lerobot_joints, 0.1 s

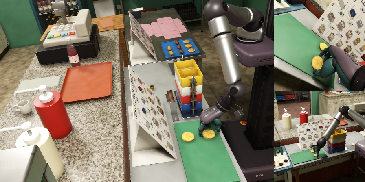R joints -36 66 35 90 82 -56 -52, 408 436 25, 0 0 -100, 100 0 0, 32, tips 15 15 125, 15 80 125, 6 44 68, -10 40 61, -21 40 55. Torso joints 757. Base. Camera 688 1254 872, 1 -83 -56, -99 7 -13
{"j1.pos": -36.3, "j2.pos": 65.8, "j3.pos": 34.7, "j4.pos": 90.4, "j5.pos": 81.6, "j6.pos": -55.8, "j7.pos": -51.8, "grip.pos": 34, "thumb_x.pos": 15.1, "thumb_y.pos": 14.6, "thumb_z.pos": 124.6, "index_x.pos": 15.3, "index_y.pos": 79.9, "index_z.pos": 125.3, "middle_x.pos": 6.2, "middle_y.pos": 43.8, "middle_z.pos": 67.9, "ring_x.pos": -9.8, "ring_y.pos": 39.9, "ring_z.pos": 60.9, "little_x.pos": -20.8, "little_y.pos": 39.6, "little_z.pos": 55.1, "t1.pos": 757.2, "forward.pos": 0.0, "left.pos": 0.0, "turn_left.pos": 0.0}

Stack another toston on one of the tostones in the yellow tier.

{"j1.pos": -36.3, "j2.pos": 65.6, "j3.pos": 34.7, "j4.pos": 90.4, "j5.pos": 81.8, "j6.pos": -55.8, "j7.pos": -52.0, "grip.pos": 18, "thumb_x.pos": 16.1, "thumb_y.pos": 26.7, "thumb_z.pos": 123.4, "index_x.pos": 16.3, "index_y.pos": 68.1, "index_z.pos": 124.3, "middle_x.pos": 6.2, "middle_y.pos": 43.8, "middle_z.pos": 65.8, "ring_x.pos": -9.8, "ring_y.pos": 40.9, "ring_z.pos": 57.8, "little_x.pos": -20.8, "little_y.pos": 39.6, "little_z.pos": 53.1, "t1.pos": 757.1, "forward.pos": -0.1, "left.pos": 0.0, "turn_left.pos": 0.0}
